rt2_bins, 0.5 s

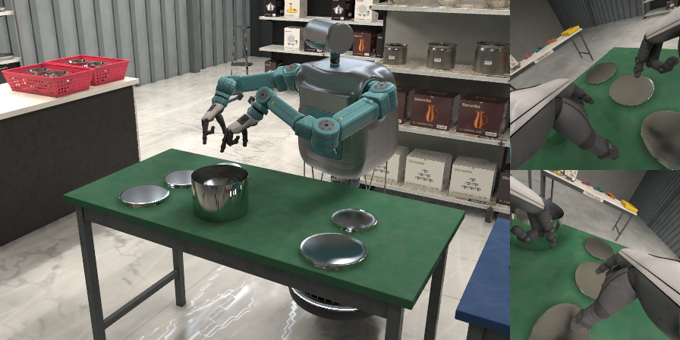R 524 -218 149, 0 29 -96, 100 -1 0, 62, tips 15 -5 124, 15 99 126, 6 44 75. L 525 -95 149, 0 -29 -96, -100 0 0, 61, tips 15 5 124, 15 -99 126, 6 -44 74. Base. Camera 1656 1483 803, -57 -74 -36, -79 62 -1

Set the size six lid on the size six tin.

0 95 85 68 127 128 128 92 128 128 128 128 128 128 128 128 128 96 89 67 131 127 128 93 128 128 128 128 128 128 128 128 128 128 128 128
